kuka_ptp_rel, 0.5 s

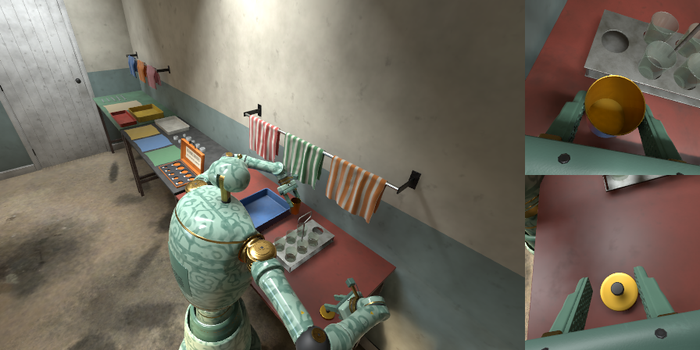R joints 102 108 -105 105 -78 97 -131, 304 -439 89, 0 71 -71, 100 0 0, 50. L joints 105 35 -101 84 143 -58 -37, 584 58 135, 3 -69 -73, -100 -5 1, 57. Torso joints 242. Base. Camera -307 -724 1084, 53 64 -55, 78 -63 2

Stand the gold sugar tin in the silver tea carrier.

R: PTP_REL {A1 0.06, A2 0.13, A3 0.28, A4 0.15, A5 -0.10, A6 0.24, A7 0.10}
L: PTP_REL {A1 -2.33, A2 -14.33, A3 1.13, A4 -10.64, A5 -0.99, A6 1.50, A7 0.48}
L: GRIP(54.9)
SET_torso({t1 -1.4})
